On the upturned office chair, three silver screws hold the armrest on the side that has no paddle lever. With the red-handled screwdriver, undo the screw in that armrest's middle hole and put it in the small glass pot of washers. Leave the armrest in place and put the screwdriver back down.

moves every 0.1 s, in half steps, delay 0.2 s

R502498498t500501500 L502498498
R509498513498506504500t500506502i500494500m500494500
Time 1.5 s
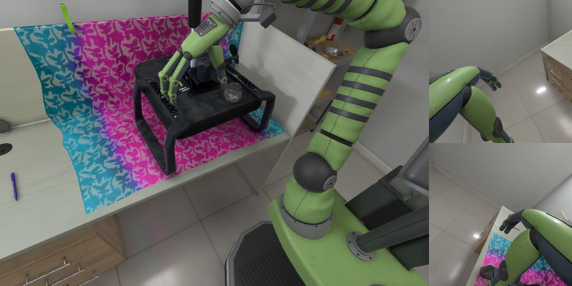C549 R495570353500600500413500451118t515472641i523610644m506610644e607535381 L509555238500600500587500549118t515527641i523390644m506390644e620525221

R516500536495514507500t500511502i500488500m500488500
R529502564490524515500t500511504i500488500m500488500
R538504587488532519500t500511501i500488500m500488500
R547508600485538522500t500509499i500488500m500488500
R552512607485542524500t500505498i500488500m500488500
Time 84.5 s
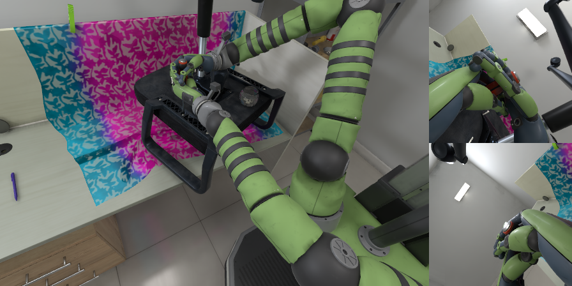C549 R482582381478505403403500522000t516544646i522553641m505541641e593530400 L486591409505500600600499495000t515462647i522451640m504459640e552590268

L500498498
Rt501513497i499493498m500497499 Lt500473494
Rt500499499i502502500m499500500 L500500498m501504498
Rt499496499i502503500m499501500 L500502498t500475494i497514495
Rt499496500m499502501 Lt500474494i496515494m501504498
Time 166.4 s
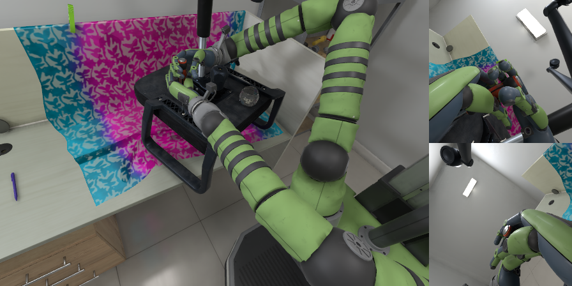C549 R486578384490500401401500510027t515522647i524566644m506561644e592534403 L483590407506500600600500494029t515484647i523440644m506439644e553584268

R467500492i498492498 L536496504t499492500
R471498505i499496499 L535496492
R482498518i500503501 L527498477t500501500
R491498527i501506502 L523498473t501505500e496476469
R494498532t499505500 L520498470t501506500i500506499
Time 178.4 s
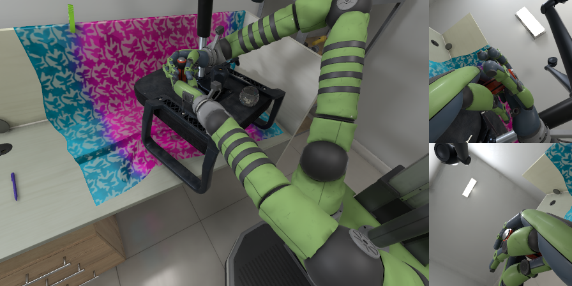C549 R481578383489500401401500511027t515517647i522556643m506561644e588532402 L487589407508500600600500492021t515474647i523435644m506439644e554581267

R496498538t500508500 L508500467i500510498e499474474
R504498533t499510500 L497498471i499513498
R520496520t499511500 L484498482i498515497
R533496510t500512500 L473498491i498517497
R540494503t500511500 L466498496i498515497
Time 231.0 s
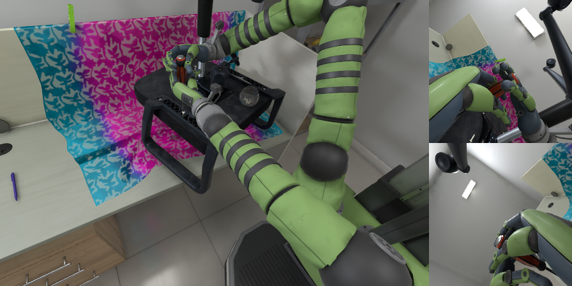C549 R481576388489500401401500511030t515516647i523561644m506561644e580528397 L487587402509500600600499491029t515479647i524430646m506439644e554573263

R534496486e500486480 L479498510
R523498475t500499500e496486479 L490498519t500498500i500501500
R516498466t500494500i499493499e493484477 L497500526t500495500i501493502
R508500463t500493500i499491499e491484477 L501500528t500493500i501491502
R502500462i498490498e489486477 L502500532t500492500i501493502
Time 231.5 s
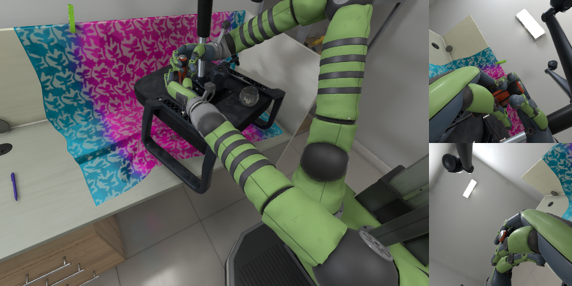C549 R487575387490500401401500510023t515527647i524567645m506561644e580525393 L483587404508500600600500492025t515484646i522448642m506439644e555577267

R498502462i498490498e486488480 L504498531t500491500i500496501
R490502469i498490498e489496493 L513496524t500490500
R481502476i498489498e493504505 L524496519t500489500
R471500489i498489498e496512518 L533496510t500489500
R468498500e499518526 L538496498
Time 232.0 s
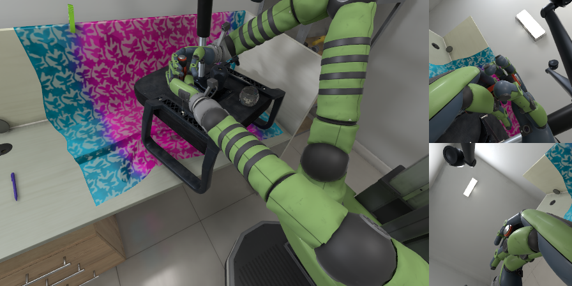C549 R486575383490500400400500510027t515521647i524564644m506561644e578523390 L484587408505500600600500495028t515483647i523439644m506439644e557576272

R477496511i500499500e501520528 L534496486
R488498521i501505501 L525498475t500504500
R493498529t500504500i501507502 L522498470t500506500i500506499
R496498534t500506500i501505501 L516500470t500506500i500508499e505468478
R496496538t500508500 L508500469i500510498
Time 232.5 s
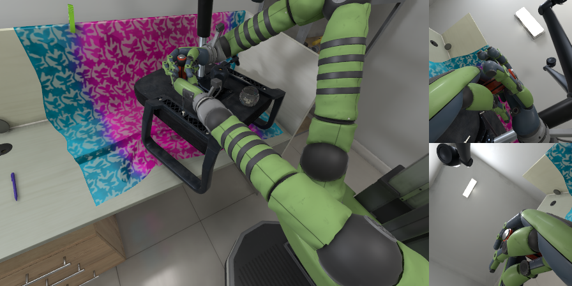C549 R481576383489500401401500511029t515515646i523557643m506561644e578525393 L488587407508500600600499492023t515475647i523433645m506439644e556574267

R500496538t500511500 L502500468i499513498
R511496525t500512500 L491498477i498515498
R526496515t500512500 L479498488i498517497
R538496504t500512500 L470496495i498518496
R541496497t500510500 L468498500i498515496
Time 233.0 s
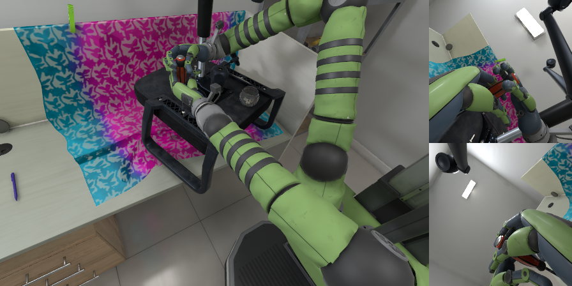C549 R481576389489500401401500511029t515517647i523561644m506561644e580528396 L487587402509500600600499491028t515479647i524432645m506439644e555573263

R534496486e500484482 L477498509
R523496477t499500500e492482479 L488498519i499502499
R514498465t500494500i499494499e489482477 L495500526t500495500i501494501
R508500463t500493500i498492499e487484474 L500500530t500493500i501490502
R505502460i498491498 L502500530t500492500i501492502
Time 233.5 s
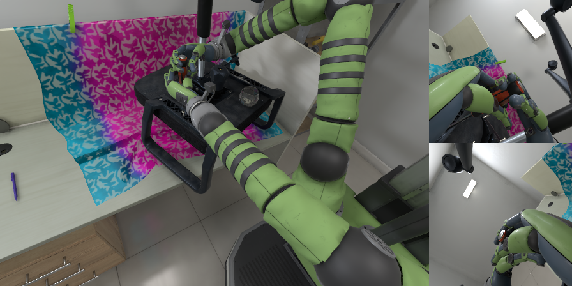C549 R487575388490500401401500510022t515527647i524567645m506561644e580525392 L483587404508500600600500492025t515485646i522449641m506439644e555576267

R498502462i498490498 L504498531t500491500i500496501
R490502469i498489498 L513496524t501490500i500498501
R480502478i498488498 L524496519t501489500
R471500489i498489498 L535496510t500489500
R470500498 L540496499t500493500
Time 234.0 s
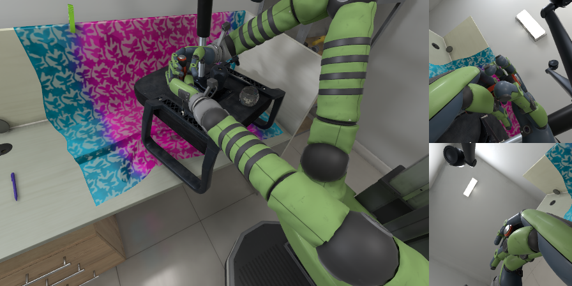C549 R485575382491500400400500509026t515521647i523563644m506561644e578523390 L484587408505500600600500495026t515481647i523439644m506439644e558575273

R477496509i500499500 L534496486t500497500
R487498523i501505501 L525498475t500503500
R493496529t500504500i501506502 L520498470t500506500i500506499
R496498534t500506500i501505501 L516500470t500506500i500507499
R496498536t500508500 L508500469i499509499
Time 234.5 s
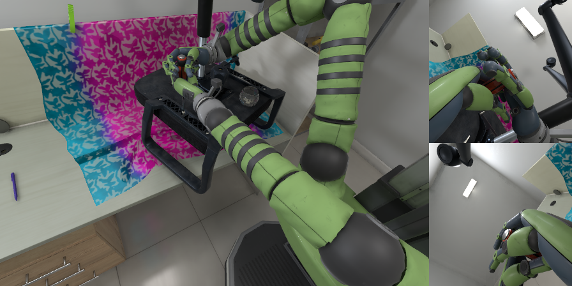C549 R481576383489500401401500511028t515516647i522556643m506561644e578525392 L487587407508500600600499492021t515473647i523434645m506439644e557574269

R496498538t500511500e504530539 L504500468i499512498
R495496528t499512500e500526534 L505500474i499514498
Rt499512500e497520526 Li498518497
Rt499513500 Li498520496
Rt500514500 Li497522495
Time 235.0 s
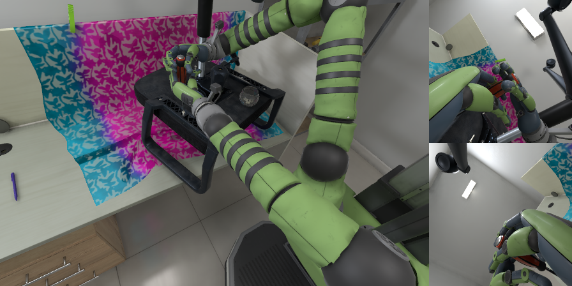C549 R481576388489500401401500511031t515515646i523561644m506561644e579528397 L487587402509500600600499491029t515479647i525429646m506439644e555572263

Rt500516500 Li497524494
Rt500517500 Li496525493
R501496508t500518500 L512498497i496526492
R513496506t501519499 L500498500i496527492
R526496505t501520499 L486498500i496527492
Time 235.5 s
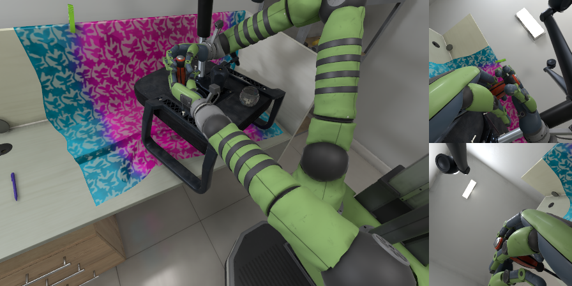C549 R481576389489500401401500511031t514515646i523561644m506561644e579528397 L487587401509500600600499491028t515479647i524432645m506439644e555573262

R536496502t501519499 L475498503
R538494498t501515499 L473500505
R532494488t501510499 L482500512
R523496477t501504500i499496499e494486479 L492502517i500505498
R514498465t500498500i498492498e489484475 L497502524t500494500i500499500
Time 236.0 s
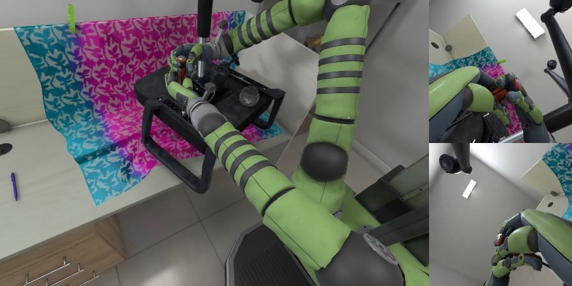C549 R485576389489500401401501511018t515531646i524565644m506561644e580527395 L484587402509500600600500491020t515481647i521452640m506439644e554576264

R508500463t500491500i498490498e485484474 L501502528t500492500i501496501
R502502462t500488501i498490499e485486476 L502502532t500491500i501494502
R498502462t500489501i498490499 L504500533t500490500i502489504
R490502469i498488498 L513496526t500490500i501489504
R480502478 L524496517t500489500i501492502
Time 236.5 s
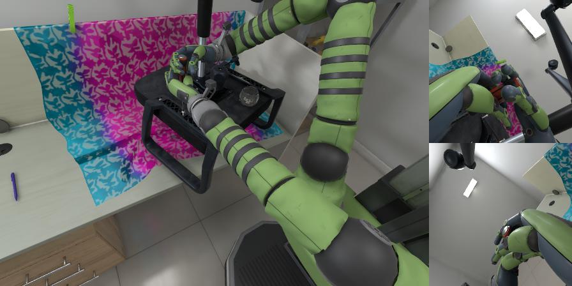C549 R487575385490500401401500510021t515528646i524566644m506561644e579524390 L483587406507500600600500493024t515484647i522451640m506439644e556576270

R473500489i498488498 L533496508t499490500i500496501
R470498498 L538496498
R477496509i500499500 L534498486
R485498522i501506501 L523498475t500503500
R493498529i501507501 L520500470t501506500i500505499
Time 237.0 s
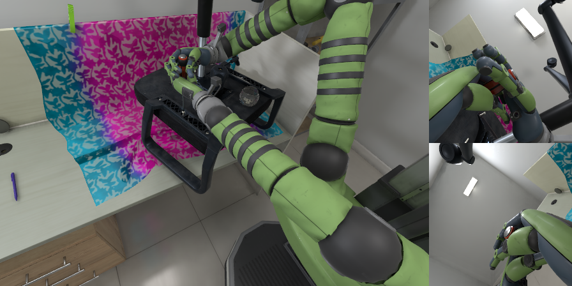C549 R482576382490500400400500510024t515519647i522553642m506561644e578525392 L487587409507500600600500493020t514473647i523436644m506439644e558574271

R496498534t499506500i501506501 L514500469i500507499
R498498538t499509500 L508500467i499509499
R500498538t499511499 L500500466i499512498
R511498525t499512499e505518523 L489500475i499514498
R526496515t500512500e504504504 L479500488i498517497
